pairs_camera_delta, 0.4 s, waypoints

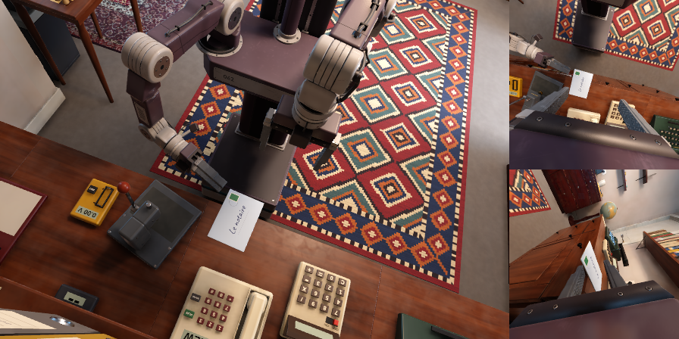R -103 46 988, 75 66 2, 27 -28 -92, 44. L 77 -34 700, -13 43 89, 94 35 -4, 110. Camera 948, 13 -44 -89

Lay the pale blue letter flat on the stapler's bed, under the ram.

R: position x=+9 y=+15 z=+27 rotation rx=-7.2 ry=+4.4 rz=-11.4 | L: position x=+0 y=+0 z=+0
